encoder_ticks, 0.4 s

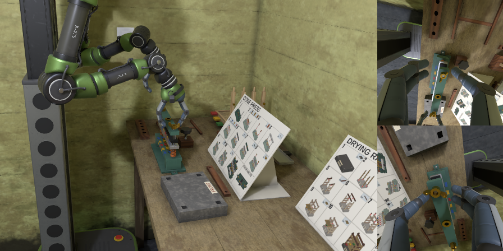R joints -16 -27 132 -17 -69 -153, 343 -175 204, 0 0 -100, -99 16 0, 42, tips 0 -30 145, 12 30 147, -12 30 147. L joints -35 -22 139 -25 -84 -145, 329 103 262, 0 0 -100, 100 9 0, 44, tips 0 31 145, 12 -30 147, -12 -30 146. Torso joints 785. Base. Camera 55 -1466 700, 25 90 -36, 97 -25 5
1861,1735,3553,1849,1266,304,42,0,-30,145,12,30,147,-12,30,147,1649,1796,3628,1768,1089,403,44,0,31,145,12,-30,147,-12,-30,146,785,0,0,2048

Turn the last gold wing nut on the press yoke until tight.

1886,1656,3594,1857,1311,292,46,0,-33,146,12,30,147,-12,30,147,1649,1796,3628,1768,1089,403,44,0,31,145,12,-29,147,-12,-30,146,785,0,0,2048
